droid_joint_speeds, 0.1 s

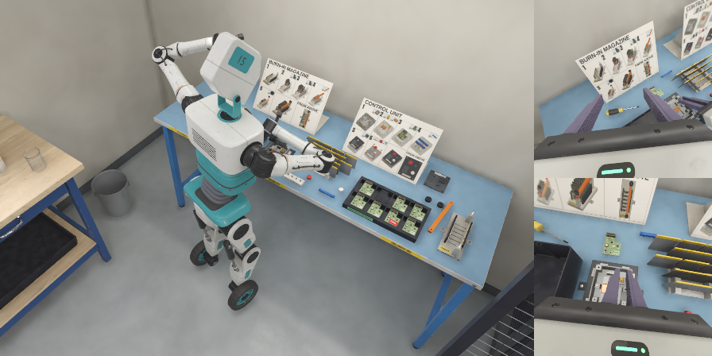R joints 69 19 -86 126 -143 97 84, 417 9 87, 56 15 -82, 26 -96 0, 15. L joints -15 105 54 127 -80 79 41, 434 297 367, 63 -11 -77, -17 -99 0, 94. Torso joints 399. Base. Camera -705 -1050 1505, 47 48 -74, 75 -66 4

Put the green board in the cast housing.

[0.42, -0.04, 0.01, 0.04, 0.42, 0.00, 0.17, 0.88, 0.00, 0.02, 0.00, 0.01, 0.01, 0.00, 0.02, 0.58, -0.006, 0.000, 0.000, 0.00]
